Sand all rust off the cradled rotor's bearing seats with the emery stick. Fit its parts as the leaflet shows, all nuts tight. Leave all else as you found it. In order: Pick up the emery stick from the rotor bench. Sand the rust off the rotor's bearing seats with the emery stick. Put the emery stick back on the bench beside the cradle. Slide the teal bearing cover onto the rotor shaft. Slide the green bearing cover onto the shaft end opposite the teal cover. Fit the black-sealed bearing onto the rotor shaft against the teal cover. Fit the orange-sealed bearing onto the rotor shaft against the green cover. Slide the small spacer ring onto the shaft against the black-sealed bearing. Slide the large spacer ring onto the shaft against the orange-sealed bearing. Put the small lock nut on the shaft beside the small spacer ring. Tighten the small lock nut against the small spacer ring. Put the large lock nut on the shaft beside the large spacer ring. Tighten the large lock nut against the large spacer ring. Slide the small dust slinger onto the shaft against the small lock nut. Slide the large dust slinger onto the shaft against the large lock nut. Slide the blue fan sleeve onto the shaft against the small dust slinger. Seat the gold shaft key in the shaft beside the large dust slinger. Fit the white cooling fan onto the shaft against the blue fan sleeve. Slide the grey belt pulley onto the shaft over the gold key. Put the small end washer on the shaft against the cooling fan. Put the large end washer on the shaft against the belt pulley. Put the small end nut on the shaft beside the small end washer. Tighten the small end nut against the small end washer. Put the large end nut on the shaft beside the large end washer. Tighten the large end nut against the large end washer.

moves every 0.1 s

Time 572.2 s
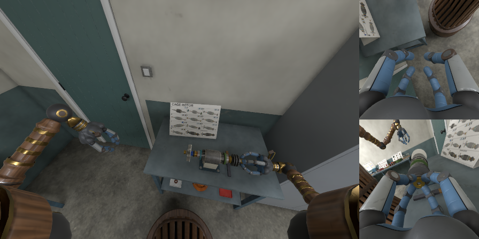C546 R606699342401499516504596527024t500478677i522499677m500522677r478498677e644646247 L401656345543590500526488404042t500531679i531500679m500469679r469500679e343626250 E500546

R500501499448500509500
R500501499449500509500e514482508
R500501499449500508500
R500500499449500508500t500517491i476502485m500476486r525503485
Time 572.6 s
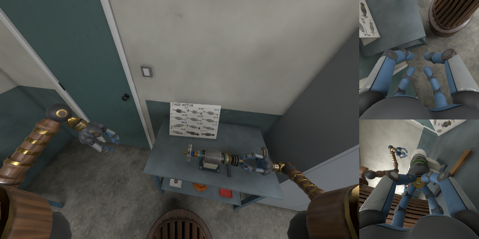C546 R606700342401499516491587452024t500478677i521499677m499522677r477497678e650639250 L401656345543591500526488404042t500531679i531500679m500469679r469500679e343626250 E500546

R500500499449500509500e513481512
R500500499449500509500
R500500499450499508500
R500500499453499508500t500514492i478501487m501477487r523502487
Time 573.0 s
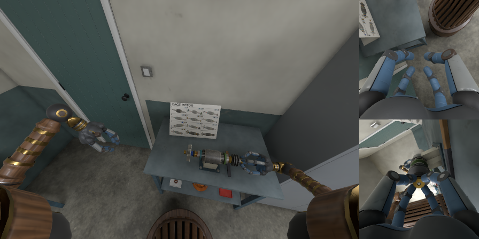C546 R606700342401499517484537408024t500478677i521500677m499522677r477498678e655632254 L401656345543591500526488404042t500531679i531500679m500469679r469500679e343626250 E500546

R500500499468500505500t500507497i490500495m500489495r511501495e502496505
R500500499487500502500t500499500i500499500m500499500r500499500
R500500498499500500500i501500500m500501500r499500500e496507496
R500500499503500499500t500499499i501500499m500501499r499500499e494510494
